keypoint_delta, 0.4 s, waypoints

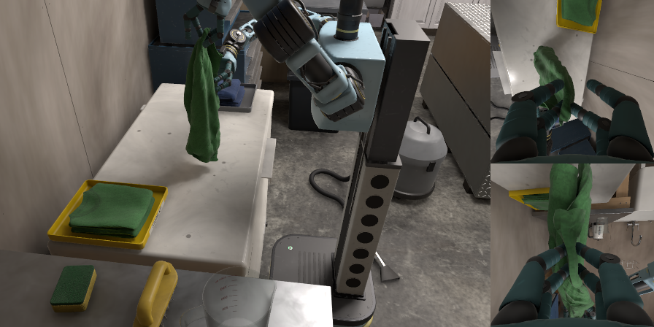R -92 519 1140, -27 27 -92, 96 1 -27, 0, tips 19 -7 132, 19 8 132, -19 9 133, -19 -6 133. L -116 343 1046, -42 91 5, -91 -42 4, 31, tips 19 28 131, 19 -19 131, -19 -13 132, -19 1 125. Base. Camera 764, 1 59 81, 100 -1 0

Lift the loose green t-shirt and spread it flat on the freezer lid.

R501506496501493498501493498t500531478i500458465m500456464r500545462 L502500499496499500505502500i500500499m500514494r500494496 B500500500
